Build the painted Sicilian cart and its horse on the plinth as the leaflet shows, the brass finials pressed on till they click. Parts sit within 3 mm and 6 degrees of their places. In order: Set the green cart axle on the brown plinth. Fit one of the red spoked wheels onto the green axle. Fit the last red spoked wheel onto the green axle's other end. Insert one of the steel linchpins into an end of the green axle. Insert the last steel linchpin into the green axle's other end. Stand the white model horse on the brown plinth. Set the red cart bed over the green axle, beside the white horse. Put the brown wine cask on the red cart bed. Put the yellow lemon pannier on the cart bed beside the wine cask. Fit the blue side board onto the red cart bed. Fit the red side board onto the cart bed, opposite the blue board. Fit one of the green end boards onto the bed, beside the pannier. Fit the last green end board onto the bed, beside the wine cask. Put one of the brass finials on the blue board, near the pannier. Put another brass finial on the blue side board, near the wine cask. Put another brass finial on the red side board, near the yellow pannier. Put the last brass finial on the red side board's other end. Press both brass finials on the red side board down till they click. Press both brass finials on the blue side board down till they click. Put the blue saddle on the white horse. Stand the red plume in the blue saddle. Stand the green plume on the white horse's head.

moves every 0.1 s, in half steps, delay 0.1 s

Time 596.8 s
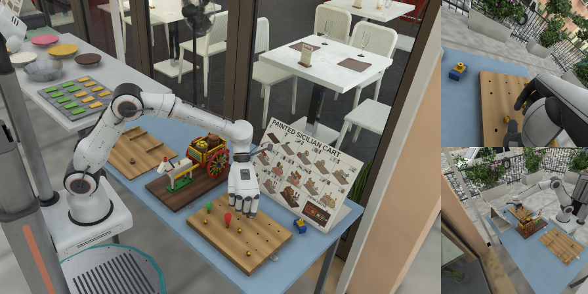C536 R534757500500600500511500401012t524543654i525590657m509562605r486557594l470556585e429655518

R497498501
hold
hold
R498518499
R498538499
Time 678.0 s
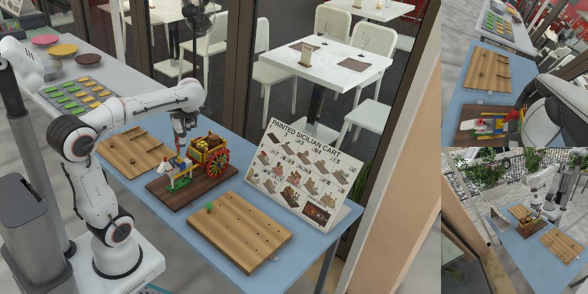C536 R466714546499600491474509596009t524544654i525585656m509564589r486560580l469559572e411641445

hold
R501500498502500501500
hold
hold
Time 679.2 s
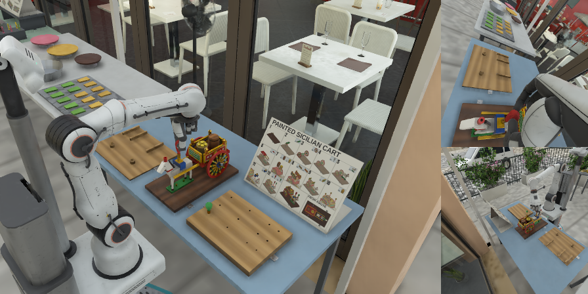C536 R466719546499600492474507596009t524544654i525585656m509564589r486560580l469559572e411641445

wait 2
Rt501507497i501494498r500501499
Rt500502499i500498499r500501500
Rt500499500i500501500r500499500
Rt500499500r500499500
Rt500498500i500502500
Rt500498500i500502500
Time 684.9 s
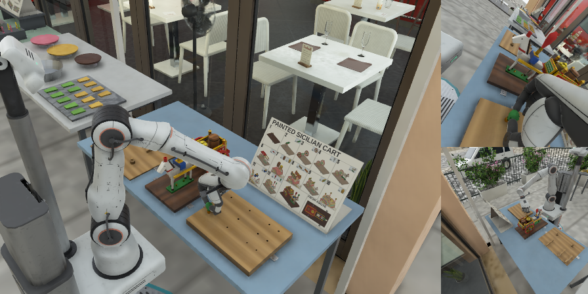C536 R498758504500600500450500587008t525544654i526585656m509562602r486557591l470556581e433641458

R498464499r500500496
R498462499m500500496r500501496l500501497
R500472500i501492497m500500496r500501496l500501497
hold
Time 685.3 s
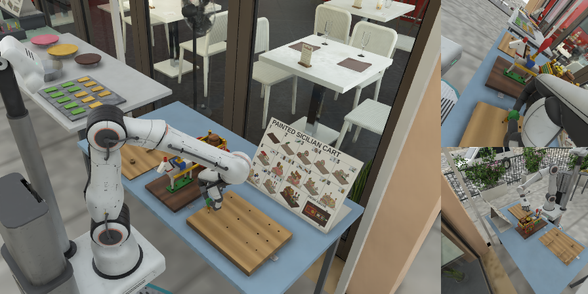C536 R498752504500600500450500587007t524544654i526584656m509562596r486557586l470557577e429641457

R500498500t501509497m500500496r499501496l500501497
hold
Rm500501497r499502497l500501498
R494486503500498500500
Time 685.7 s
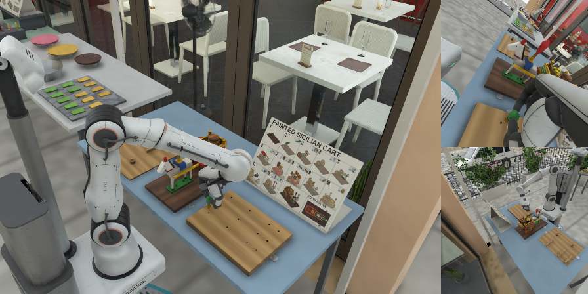C536 R498750504500600500450500587007t524544654i525584656m509562591r486558581l469559574e429641457

R483464511498496499500m500502498r500502499
R469440520498494499500
R458420528498490499500
R451414533497488501500
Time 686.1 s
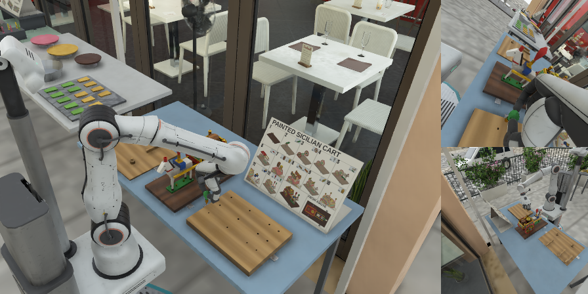C536 R494743507501600499448501585008t524544654i525584656m509564589r486560580l469559573e424640456

R445416539499488502500
R439420542499488502500
R435428545499488502500
R433432548499488502500
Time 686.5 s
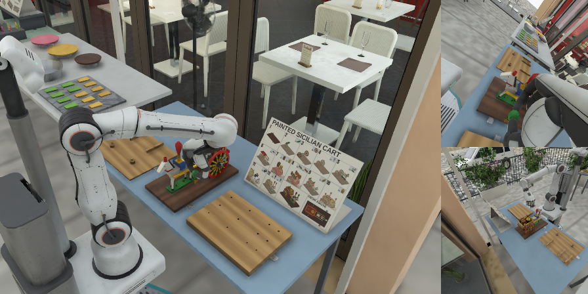C536 R483725515502600498440503580008t524544654i525584656m509564589r486560580l469559573e413640452

R432432547498488504500
R428440550498490504500
R423458554499490502500
R425482551501490503500
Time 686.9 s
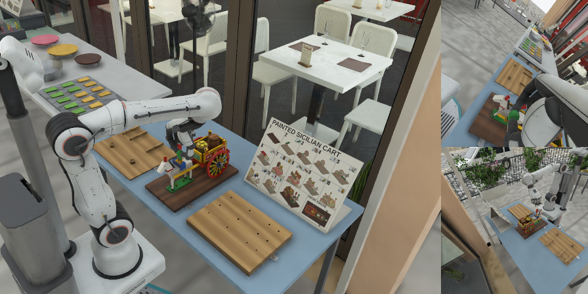C536 R468711525502600496434505575008t524544654i525584656m509564589r486560580l469559573e408641447

R440506541503492504500
R458514528
R482508513
hold
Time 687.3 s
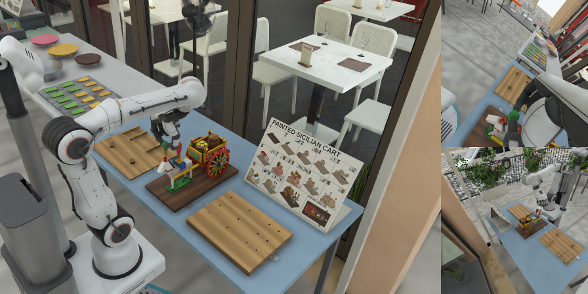C536 R455710534502600495429505571008t524544654i525584656m509564589r486560580l469559573e409642443

R501502498502500501500
R501500498
hold
R503502499
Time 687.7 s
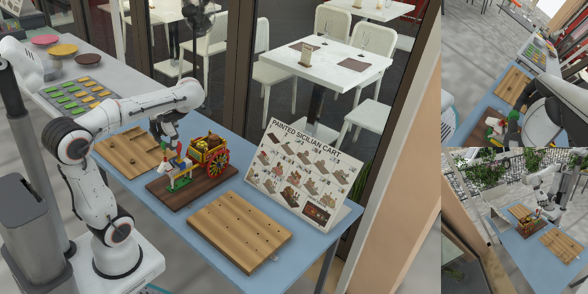C536 R454711535502600496429504571008t524544654i525584656m509564589r486560580l469559573e409642443

R501506498503500499500
R501508498
R501510498
R501512498
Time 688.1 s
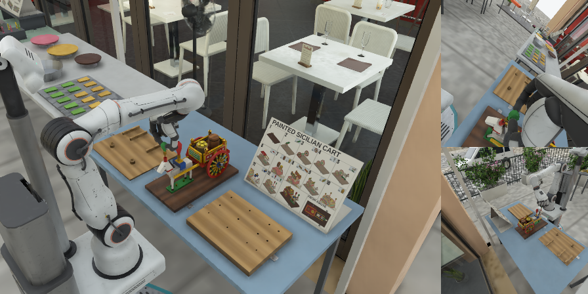C536 R454712535502600497429504571008t524544654i525584656m509564589r486560580l469559573e408642443

R501512498
R501514498
R501516498
R501514498
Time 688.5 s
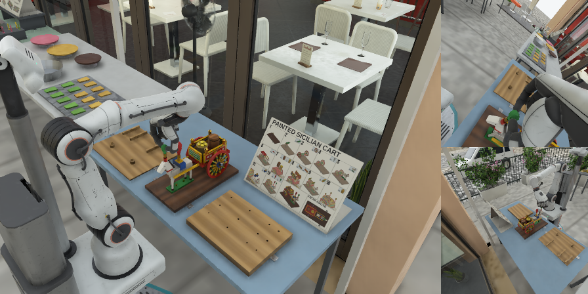C536 R454715535502600497429504571008t524544654i525584656m509564589r486560580l469559573e408642443

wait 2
Rt501506498i501494498r500501499
Rt500502499i500498499
Rt500499500i500501500r500499500
Rt500499500r500499500
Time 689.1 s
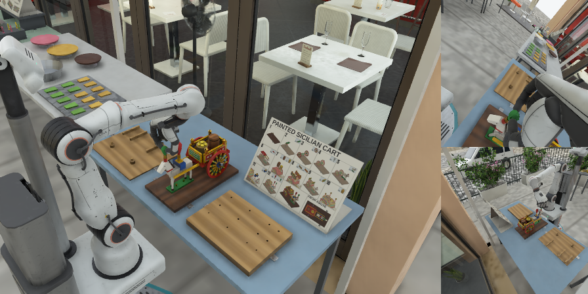C536 R454716534502600497429504571009t524544654i525585656m509564589r486561580l469559573e408642443

Rt500498500i500502500
Rt500498500i500502500
Rt500495500i499507500m500499503r500500502l500499502
Rt500495500i499507500m500499508r500499502
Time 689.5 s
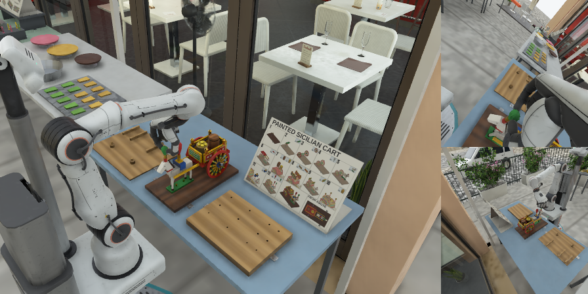C536 R454717534502600497429504571013t524541654i525588656m509564589r486560580l469559573e408642443

Rt500498501m500499508r500498508l501497507
Rm500500509r500499506l501498505
R500496500m500499508r500499504
R500482500t500501500m500499507r500500503l500500502
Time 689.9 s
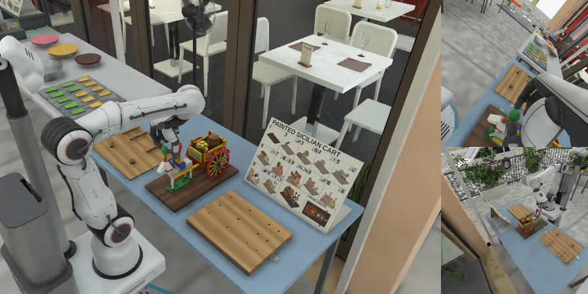C536 R454717534502600497429504571019t524538655i524594656m509563600r486558587l469556579e408642443

R502462501t500499500i500502500l500500502
R504438502t499493501i499508501r499500503l500500502
R507420504t495488510i497513511r499500503l500500502
R514408512t496487517i497516521r500500503l501500502
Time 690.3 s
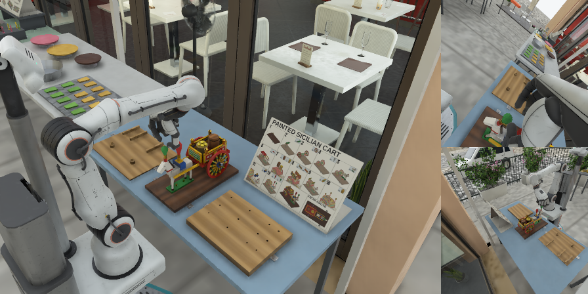C536 R455706535502600497429504571025t524534656i524600658m509562605r486558590l469556581e408642443

R521404520t499486518i499513517r500500503l501500502
R529404527t502491511l501500502
R533412531t501496504i500503502l500499502
R535440532t502499501
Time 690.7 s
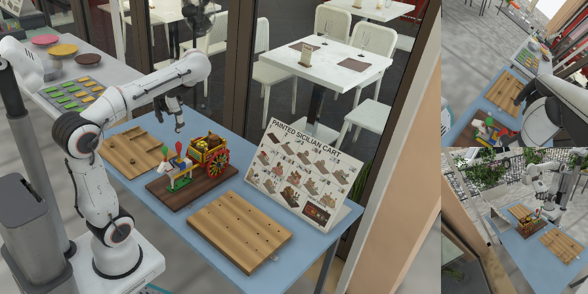C536 R460685540502600497429504571049t522518676i522616678m509562605r486557594l470556584e413641448

R533470531t500498500
R521490520
Rl501500500
Rt499499500
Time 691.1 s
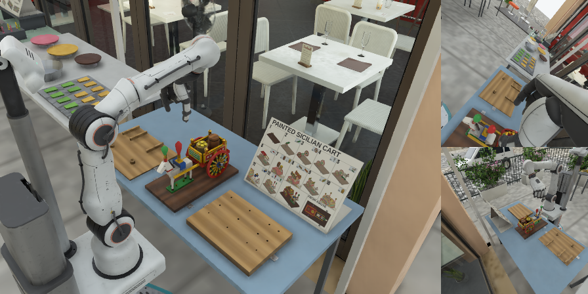C536 R465679546502600496429504571052t522516676i521617678m509562605r486557594l469555585e421640456

hold
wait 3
R502498496
hold
hold
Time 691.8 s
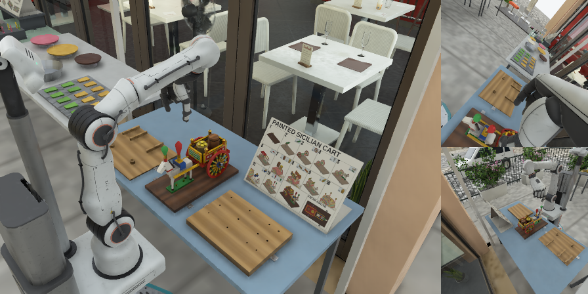C536 R465679545502600497429504571052t521516676i521617678m509562605r486557594l470555585e421640456

hold
hold
hold
hold
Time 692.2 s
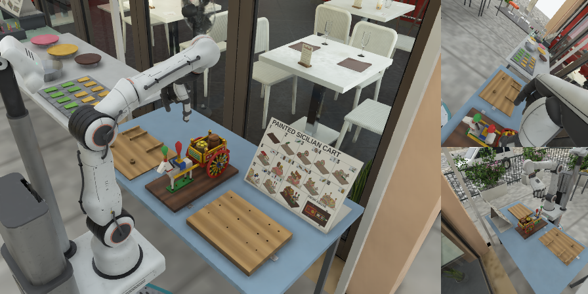C536 R465679545502600497429504571052t521516676i521617678m509562605r486557594l470555585e421640456

hold
hold
hold
hold
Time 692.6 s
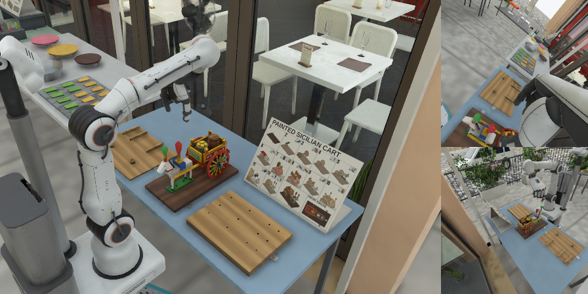C536 R465679545502600497429504571052t521516676i521617678m509562605r486557594l470555585e421640456

done
